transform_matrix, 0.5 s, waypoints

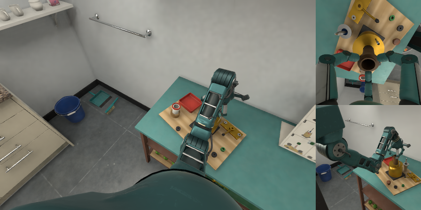R 579 -90 193, 0 0 -100, -87 49 0, 46, tips 0 -32 140, 27 16 140, -27 16 140. Base. Camera 100 27 738, 58 22 -78, 35 -93 0
matrix: -0.490 -0.871 0.001 0.579 -0.871 0.490 0.003 -0.090 -0.003 0.000 -1.000 0.193; gripper: 0.046; thumb: 0.000 -0.032 0.140; index: 0.027 0.016 0.140; middle: -0.027 0.016 0.140
base: 0.000 0.000 0.000

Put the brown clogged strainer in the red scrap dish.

matrix: -0.462 -0.887 -0.005 0.656 -0.887 0.462 0.004 -0.054 -0.001 0.006 -1.000 0.214; gripper: 0.031; thumb: 0.000 -0.025 0.138; index: 0.018 0.010 0.136; middle: -0.018 0.010 0.136
